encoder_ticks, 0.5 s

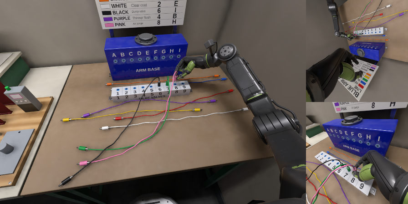R joints 52 35 -28 69 86 -71 10, 605 -198 94, -19 66 -73, 97 26 -1, 2, tips 15 35 124, 16 58 125, 7 45 63, -10 43 56, -22 42 51. L joints 124 13 -73 26 102 -97 -120, 630 163 483, 80 1 -60, 39 75 54, 14, tips 15 -26 125, 15 -67 125, 6 -44 75, -10 -40 66, -21 -39 59. Torso joints 388. Base. Head -8 49. Camera 102 -12 504, 65 -9 -75, -14 -99 0
2642,2450,1728,2836,3025,1238,2157,2,15,35,124,16,58,125,7,45,63,-10,43,56,-22,42,51,3461,2198,1213,2347,3212,942,681,14,15,-26,125,15,-67,125,6,-44,75,-10,-40,66,-21,-39,59,388,0,0,2048,1957,2600

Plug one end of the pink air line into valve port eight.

2639,2452,1729,2837,3026,1237,2157,0,17,47,120,18,45,120,6,45,63,-10,43,55,-22,42,51,3461,2197,1213,2348,3212,942,681,14,15,-26,124,15,-67,125,6,-44,75,-10,-40,67,-21,-39,60,388,0,0,2048,1957,2600
